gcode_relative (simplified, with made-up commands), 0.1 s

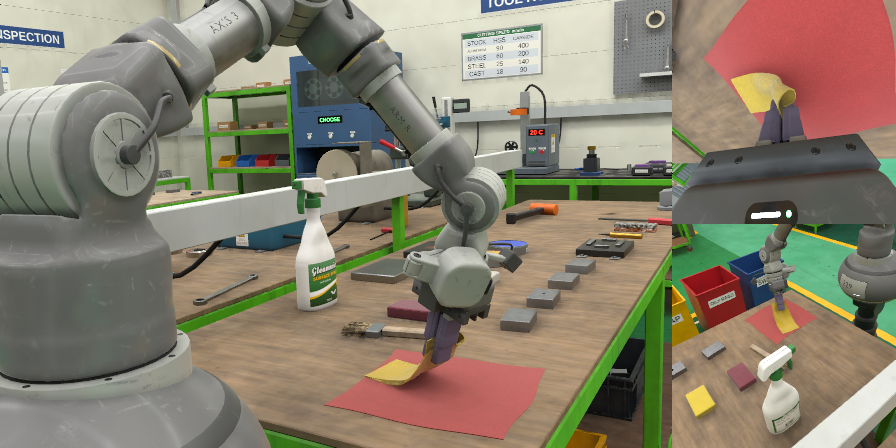R 489 -111 907, 11 30 -95, -31 -90 -31, 6. Camera -303 -473 1213, 83 54 -14, 54 -84 -5

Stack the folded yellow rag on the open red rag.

G91 G1 X-3.0 Y-7.9 Z-6.1 A2.3 B-0.7 C-0.2 S5.5
